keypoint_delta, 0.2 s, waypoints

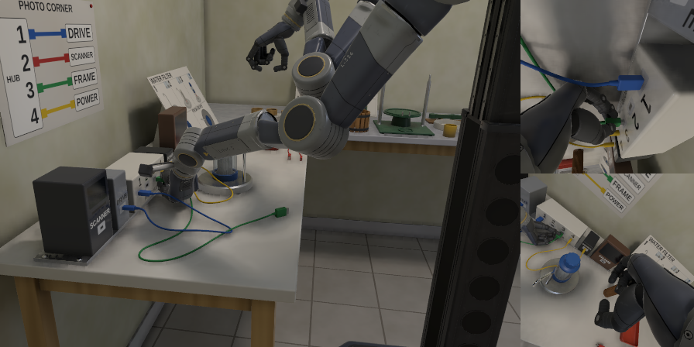R 24 124 1174, 0 100 0, -99 0 14, 17, tips 17 24 106, 17 70 107, 6 44 74, -10 40 66, -21 39 60. L -242 386 1013, -55 12 83, -17 -99 3, 4, tips 12 -35 124, 25 -52 125, 10 -56 126, -10 -43 56, -22 -42 50. Base. Camera 433, 1 33 94, 100 -2 0

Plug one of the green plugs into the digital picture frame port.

R499500500496501501505501500t500500500i500499500m500500499r501500500l499500500 L495498501500503499498494500t507464483i494517492m495519490r500500500l500500500 B500500500
